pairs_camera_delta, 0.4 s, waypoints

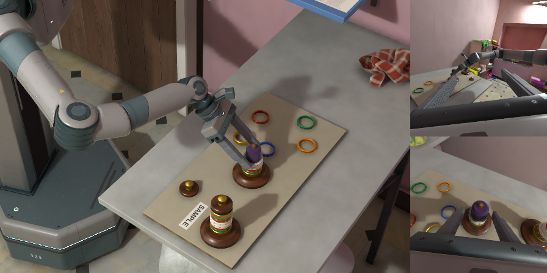R 127 50 1917, 64 67 37, -32 67 -67, 77. L -47 -449 2086, -5 77 -64, -94 -25 -22, 128. Camera 1510, 1 -69 -72

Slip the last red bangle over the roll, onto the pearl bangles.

R: position x=-34 y=-63 z=+37 rotation rx=+0.3 ry=-5.2 rz=-6.7 | L: position x=-1 y=+0 z=-1 rotation rx=+0.0 ry=+0.1 rz=-0.1
